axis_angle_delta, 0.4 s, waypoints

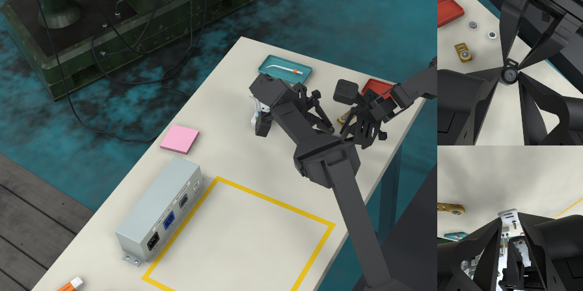R 376 99 63, 60 20 -77, -33 94 -2, 24. L 407 116 86, -58 -37 -73, -56 83 3, 24. Camera -187 1077 1352, 46 -47 -75, -80 -59 -13

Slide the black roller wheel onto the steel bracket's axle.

right position: 0.0 0.0 0.0; rotation: -0.66 -0.42 -0.62 0.1; gripper: 1.4
left position: 0.0 0.0 -0.8; rotation: 0.45 0.89 0.03 0.4; gripper: 1.4
